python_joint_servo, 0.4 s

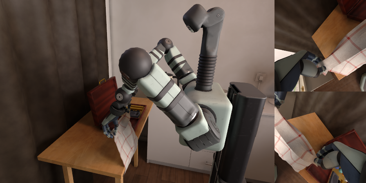R joints 143 24 53 125 56 -10 4, 422 -114 197, -24 0 -97, 97 0 -24, 1, tips 13 34 103, 18 48 105, 4 47 104, -11 44 102. L joints 140 16 55 122 59 -11 17, 421 90 181, -25 0 -97, -96 -14 25, 0, tips 13 -36 103, 18 -48 105, 4 -47 104, -11 -43 102. Torso joints 720. Base. Camera 147 720 637, 24 -91 -34, -97 -25 1
right.servo_j([2.502, 0.425, 0.929, 2.180, 0.981, -0.174, 0.078])
right.gripper.move(0.001)
right.move_thumb(0.013, 0.034, 0.103)
right.move_index(0.018, 0.048, 0.105)
right.move_middle(0.004, 0.047, 0.104)
right.move_ring(-0.011, 0.044, 0.102)
left.servo_j([2.451, 0.274, 0.956, 2.128, 1.022, -0.192, 0.290])
left.gripper.move(0.000)
left.move_thumb(0.013, -0.036, 0.103)
left.move_index(0.018, -0.048, 0.105)
left.move_middle(0.004, -0.047, 0.104)
left.move_ring(-0.011, -0.043, 0.102)
torso.move(0.720)
base.move(0.000, 0.000, 0.000)

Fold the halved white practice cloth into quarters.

right.servo_j([2.311, 0.351, 0.807, 2.099, 0.877, 0.290, 0.045])
right.gripper.move(0.000)
right.move_thumb(0.014, 0.041, 0.101)
right.move_index(0.017, 0.042, 0.103)
right.move_middle(0.003, 0.046, 0.104)
right.move_ring(-0.011, 0.043, 0.102)
left.servo_j([2.276, 0.188, 0.838, 2.064, 0.976, 0.258, 0.326])
left.move_thumb(0.014, -0.042, 0.100)
left.move_index(0.017, -0.043, 0.103)
left.move_middle(0.004, -0.045, 0.104)
torso.move(0.719)
